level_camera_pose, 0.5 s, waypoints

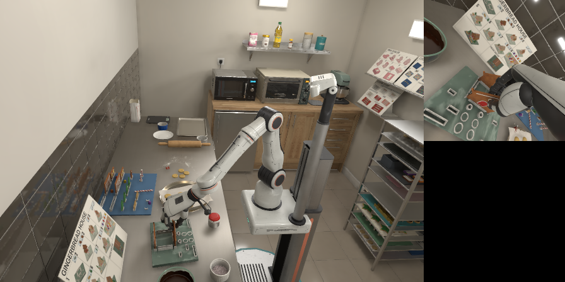R -118 990 1005, -9 98 18, -97 -4 -25, 1, tips 22 54 176, 34 77 178, 9 77 178, -14 60 80, -31 60 72. Base. Camera 1100, 3 46 89, 100 -6 0
R471747501491598518403496475001t500500500i500500500m500500500r500500500l500500500 B500500500

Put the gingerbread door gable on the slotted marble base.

R470749501491598518403495475000t501508498i499496498m500496498r500501500l501500500
